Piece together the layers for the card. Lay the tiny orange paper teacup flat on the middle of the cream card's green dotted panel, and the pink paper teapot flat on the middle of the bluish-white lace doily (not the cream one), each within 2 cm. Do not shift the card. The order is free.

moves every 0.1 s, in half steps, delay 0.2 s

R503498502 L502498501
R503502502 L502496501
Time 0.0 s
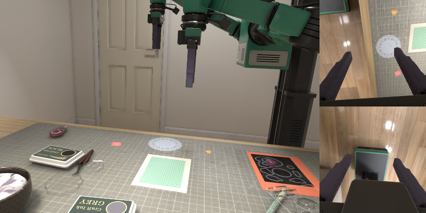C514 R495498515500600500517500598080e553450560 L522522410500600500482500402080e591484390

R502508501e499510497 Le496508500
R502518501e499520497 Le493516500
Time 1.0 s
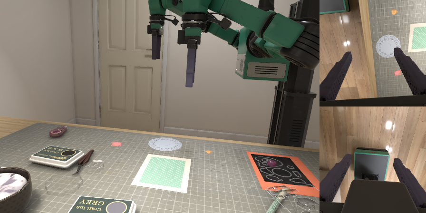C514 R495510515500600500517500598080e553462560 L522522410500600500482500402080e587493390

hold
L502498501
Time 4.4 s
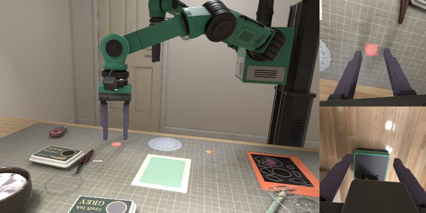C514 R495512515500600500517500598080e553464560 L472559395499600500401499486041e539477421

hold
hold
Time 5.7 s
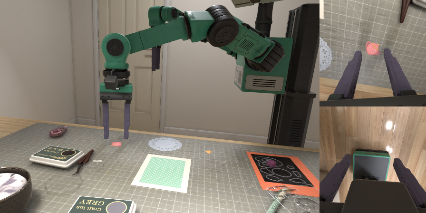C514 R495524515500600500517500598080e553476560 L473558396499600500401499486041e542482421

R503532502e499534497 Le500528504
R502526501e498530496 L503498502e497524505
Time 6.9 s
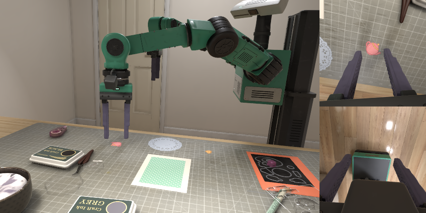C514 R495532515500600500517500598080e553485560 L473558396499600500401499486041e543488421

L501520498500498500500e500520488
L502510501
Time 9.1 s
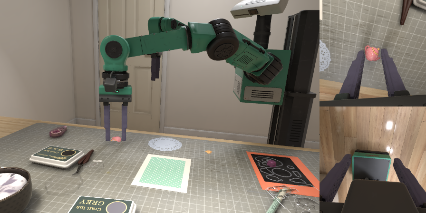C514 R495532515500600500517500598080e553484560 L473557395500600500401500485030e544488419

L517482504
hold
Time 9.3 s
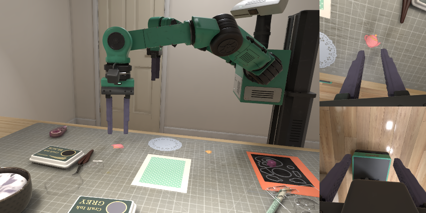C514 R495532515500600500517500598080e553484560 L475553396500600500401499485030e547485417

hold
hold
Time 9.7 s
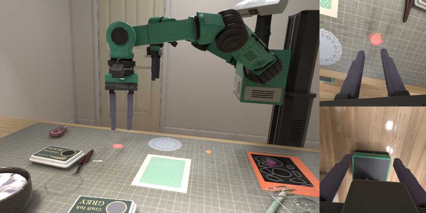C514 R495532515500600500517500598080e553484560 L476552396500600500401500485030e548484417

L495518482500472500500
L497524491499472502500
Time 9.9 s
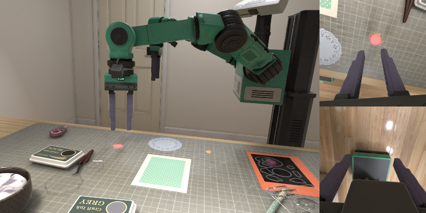C514 R495532515500600500517500598080e553484560 L476552395500600500402500482030e547485417

L499522497499474502500e498518492
L503516499500476500500
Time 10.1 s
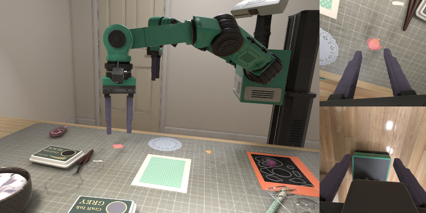C514 R495532515500600500517500598080e553484560 L475555392500600500405500470041e544488418

L504508500500484500500
hold
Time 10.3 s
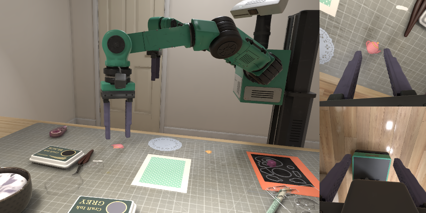C514 R495532515500600500517500598080e553484560 L474557392500600500407500463041e545489417

hold
hold
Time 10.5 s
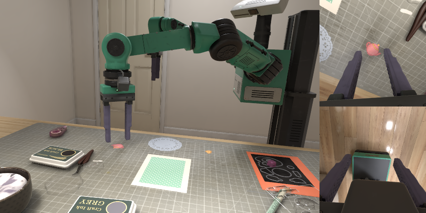C514 R495532515500600500517500598080e553484560 L474559392500600500410500457041e544490417

L503510499
L501522498
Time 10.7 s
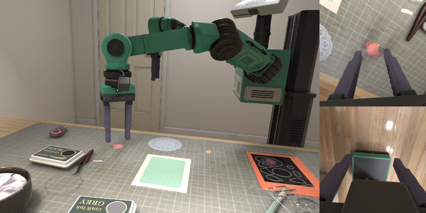C514 R495532515500600500517500598080e553484560 L474559392500600500410500456041e545490417

L500520500499498502500
L501510503
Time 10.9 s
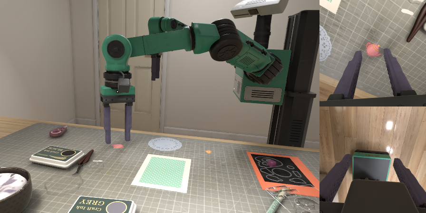C514 R495532515500600500517500598080e553484560 L474561392500600500410500457041e544491417

L503502502
hold
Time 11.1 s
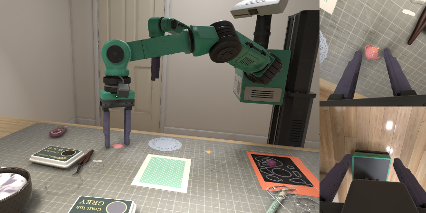C514 R495532515500600500517500598080e553484560 L474563392500600499410499456041e544491417

hold
L503498502
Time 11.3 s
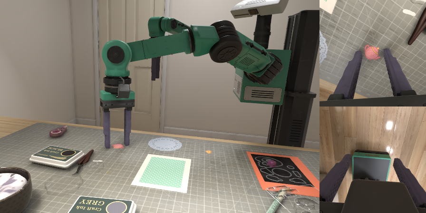C514 R495532515500600500517500598080e553484560 L474563392499600499410499456041e544491417

L503498502500500500488
hold
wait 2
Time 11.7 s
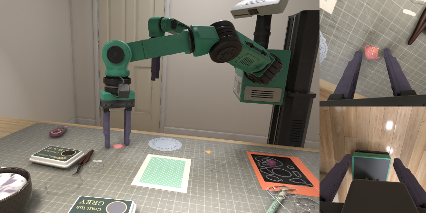C514 R495532515500600500517500598080e553484560 L474563392500600499410499456041e544491417

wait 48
L505476503
L509456504
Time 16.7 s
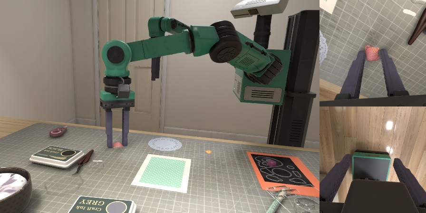C514 R495532515500600500517500598080e553484560 L474563392500600499410499456029e544492417

L520446506
L526450507
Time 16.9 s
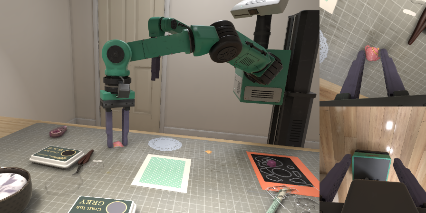C514 R495532515500600500517500598080e553484560 L474561392500600499410499456029e545491417

L520468506
hold
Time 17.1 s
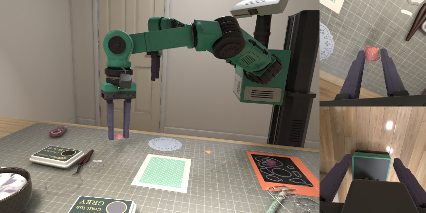C514 R495532515500600500517500598080e553484560 L475556392499600499410499456029e547488415

hold
hold
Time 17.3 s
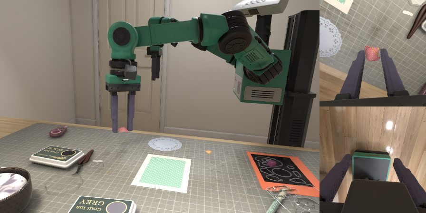C514 R495532515500600500517500598080e553484560 L478552393499600499410499456029e550485414

hold
L531496508500506500500
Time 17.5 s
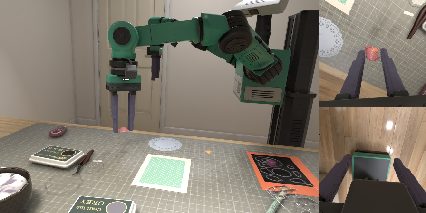C514 R495532515500600500517500598080e553484560 L478552393500600499410499456029e550485414

L560496515500512500500e563470462
L586496522500516500500e588470452
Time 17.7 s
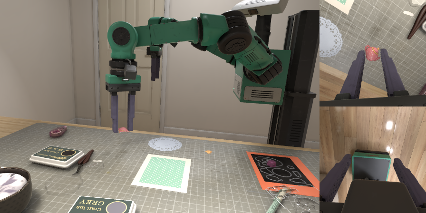C514 R495532515500600500517500598080e553484560 L478552393500600499410499456029e552484412

L600500526500520500500e598482452
L594512528501520498500e589492462
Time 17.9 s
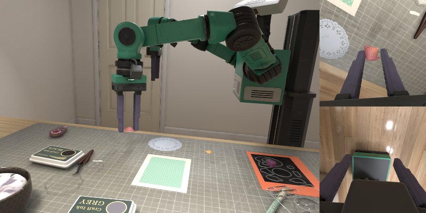C514 R494532515500600500517500598080e553484560 L483552394499600499409499459029e557482409

L579524525501520498500e566496476
L555536519501518498500e538502486
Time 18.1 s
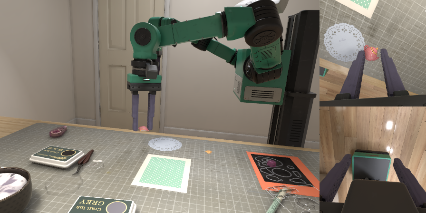C514 R495532515500600500517500598080e553485560 L495552397498600499405498468029e572479402

L532542509499516497500e513508492
L517536504e496510495
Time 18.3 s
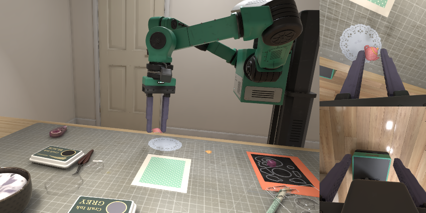C514 R495532515500600500517500598080e553484560 L501554399498600499404498473029e576479401

L506524502e492508497
L503512502e494506498
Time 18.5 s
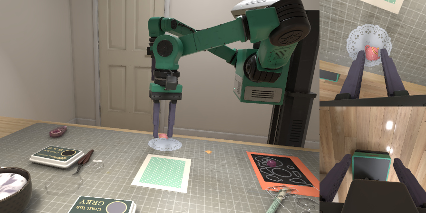C514 R495532515500600500517500598080e553485560 L505559400499600499402498479029e578479400

Le496504500
hold
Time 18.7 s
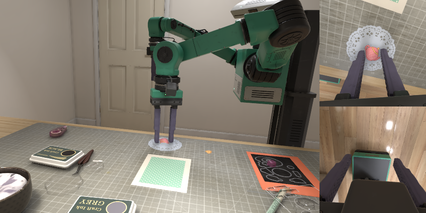C514 R495532515500600500517500598080e553485560 L505562400499600499402499480029e577480400

L503500499
L503500499500500500510
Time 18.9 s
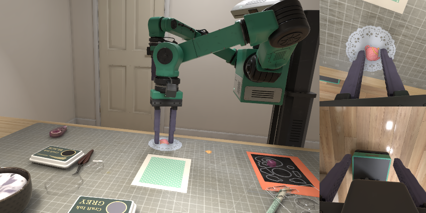C514 R495532515500600500517500598080e553485560 L505562400499600499402499480029e577480400

hold
hold
hold
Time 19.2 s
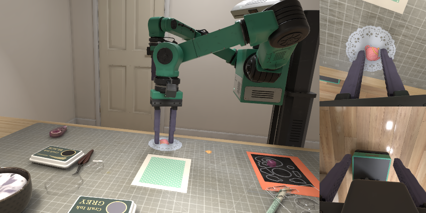C514 R495532515500600500517500598080e553485560 L505562400499600499402499480029e577480400

hold
hold
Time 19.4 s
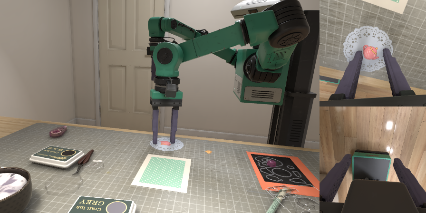C514 R495532515500600500517500598080e553485560 L505562400499600499402499480039e577480400

L507480500
L514458497500502500490
L534444491500508500500
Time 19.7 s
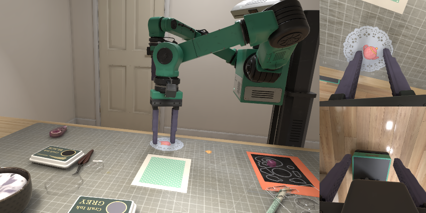C514 R495532515500600500517500598080e553485560 L505562400500600499402500480039e577480400

L560446484500516500500e556468510
L581462478500522500500e571468512
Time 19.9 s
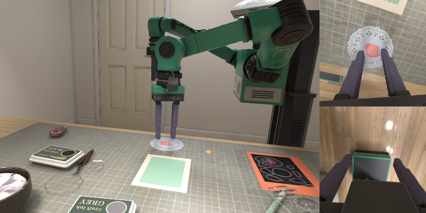C514 R495532515500600500517500598080e553485560 L507557399499600500402499481029e579479400

L591482473500526500500e577478514
L588500474501528498500e574492510
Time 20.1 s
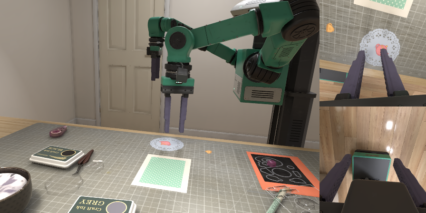C514 R495532515500600500517500598080e553485560 L514552397499600500401499488029e585476401

L580510476499528497500e567510503
L564522482499528497500e549516498
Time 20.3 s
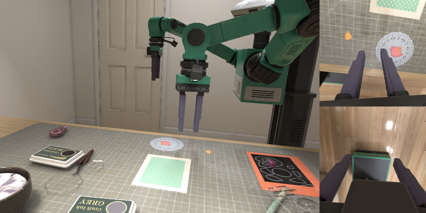C514 R495532515500600500517500598080e553484560 L523551394498600500400498497029e594473403

L545530489499528497500e533520493
L526528493499524497500e518524488
